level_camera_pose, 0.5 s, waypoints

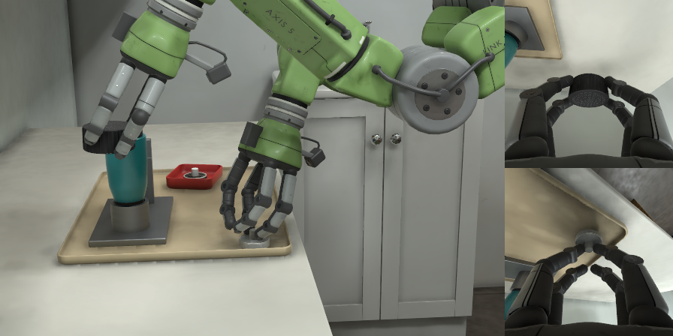R -17 346 988, -35 90 -25, 58 0 -82, 10, tips 18 -12 147, 18 13 147, -18 10 146, -18 -10 146. L -169 186 855, -49 87 -4, 9 1 -100, 43, tips 18 29 146, 18 -29 145, -18 -29 146, -18 29 146. Base. Camera 384, -1 26 97, 100 2 0
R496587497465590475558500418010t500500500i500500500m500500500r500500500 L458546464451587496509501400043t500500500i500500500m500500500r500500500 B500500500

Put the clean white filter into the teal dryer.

R496580497464590475558500418000t500510495i500486494m500489495r500511495 L458546464451587496509501400028t500475492i503538484m503538484r503462483
